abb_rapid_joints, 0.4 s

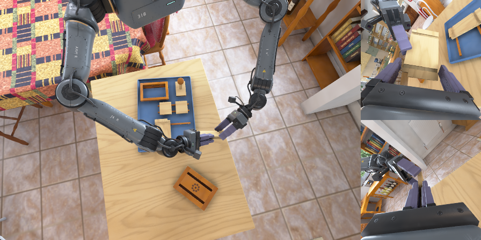R joints 81 36 -101 75 -18 33 -78, 638 -53 248, 17 87 -47, 74 -43 -52, 11. L joints 85 25 -129 66 24 35 -156, 635 10 212, 15 -93 -34, -45 24 -86, 94. Torso joints 726. Base. Camera 738 -250 1079, -27 15 -95, 48 88 0
T_ROB_R: MoveAbsJ [81.3,36.4,-101.2,75.0,-18.4,33.0,-78.1], vmax, fine, tool0;
T_ROB_R: g_MoveTo 11.2;
T_ROB_L: MoveAbsJ [84.7,24.9,-129.5,66.0,24.4,35.4,-156.0], vmax, fine, tool0;
T_ROB_L: g_MoveTo 94.0;
Set_torso [725.6];
Set_base [0.0,0.0,0.0];

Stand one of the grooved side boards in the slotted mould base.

T_ROB_R: MoveAbsJ [81.4,36.3,-101.2,74.8,-18.4,33.2,-78.1], vmax, fine, tool0;
T_ROB_R: g_MoveTo 0.2;
T_ROB_L: MoveAbsJ [86.8,28.0,-130.7,69.9,24.5,35.3,-156.6], vmax, fine, tool0;
Set_base [0.0,0.1,0.0];
